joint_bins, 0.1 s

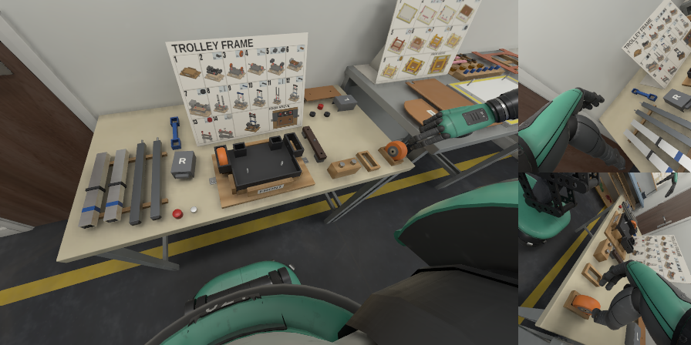R joints 39 101 -56 63 152 -84 -140, 344 -627 876, 33 -2 -94, 6 100 0, 41, tips 15 19 124, 24 75 125, 6 75 125, -10 40 66, -22 39 60. L joints 14 67 28 123 85 -76 1, 467 329 1062, 23 -11 -97, -87 41 -26, 96, tips 15 12 123, 21 -106 124, 4 -106 125, -13 -107 122, -28 -104 102. Torso joints 207. Base. Head -17 47. Camera 146 -24 1242, 51 -20 -83, -29 -95 5

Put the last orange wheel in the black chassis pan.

128 121 130 122 123 128 126 110 128 128 128 128 128 128 128 128 128 128 128 128 128 128 128 128 128 129 128 128 128 128 255 128 128 128 128 128 128 128 128 128 128 128 128 128 128 128 128 128 128 128 128 128
